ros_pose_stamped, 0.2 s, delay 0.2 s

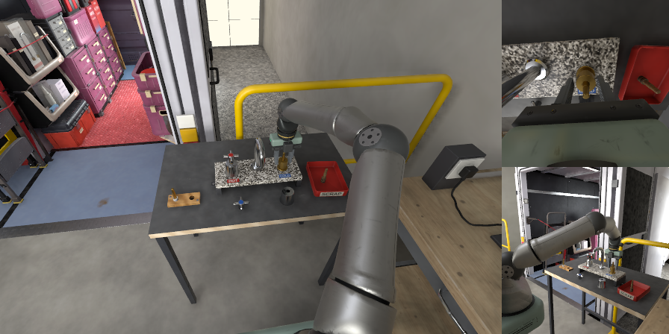R 679 -88 103, 0 0 -100, 1 -100 0, 44. Base. Head -8 44. Camera 14 138 736, 71 -11 -70, -15 -99 0
pose: {position: {x: 0.6790, y: -0.0883, z: 0.1031}, orientation: {x: 1.000, y: 0.007, z: 0.001, w: 0.001}}
gripper: {position: 0.0443}
base: {forward: 0.0000, left: 0.0000, turn_left: 0.000}
head: {pan: -0.147, tilt: 0.770}

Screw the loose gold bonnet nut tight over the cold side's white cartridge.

pose: {position: {x: 0.6790, y: -0.0883, z: 0.1021}, orientation: {x: 0.996, y: 0.088, z: 0.001, w: 0.002}}
gripper: {position: 0.0001}
base: {forward: 0.0000, left: 0.0002, turn_left: 0.000}
